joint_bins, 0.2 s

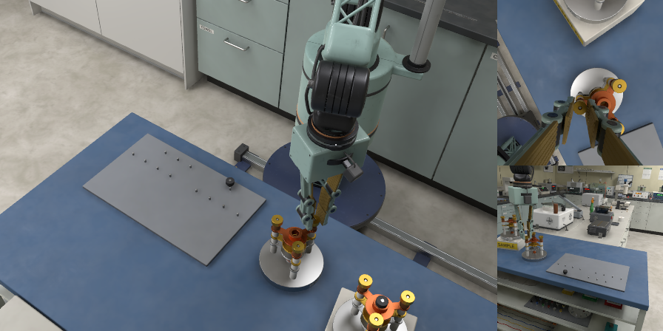R joints -6 31 96 0 54 -37, 800 85 1009, 0 0 -100, 69 -73 0, 22. Torso joints 27. Base. Camera 1555 172 1939, -66 -21 -73, -34 94 4

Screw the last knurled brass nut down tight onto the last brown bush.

128 128 128 128 128 189 0 128 128 128 128
